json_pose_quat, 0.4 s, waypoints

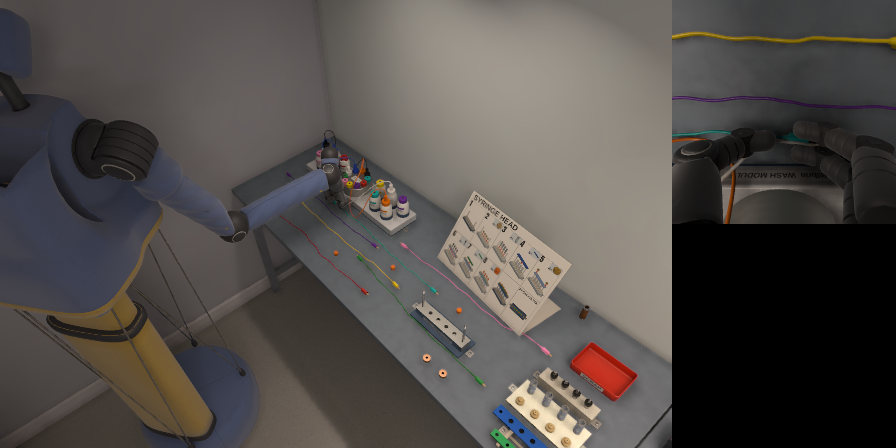R 702 -583 10, 1 0 -100, 68 74 1, 18, tips 0 -21 159, 15 20 160, -15 20 160. Base. Camera -764 -1083 1402, 67 24 -70, 23 -97 -10
{"arm": {"position": [0.702, -0.583, 0.010], "rotation": [0.003, 0.362, 0.932, 0.003], "gripper": 0.018, "thumb": [0.000, -0.021, 0.159], "index": [0.015, 0.020, 0.160], "middle": [-0.015, 0.020, 0.160]}, "base": [0.000, 0.000, 0.000]}

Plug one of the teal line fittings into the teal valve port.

{"arm": {"position": [0.690, -0.573, 0.008], "rotation": [0.002, 0.362, 0.932, 0.003], "gripper": 0.019, "thumb": [0.000, -0.022, 0.158]}}
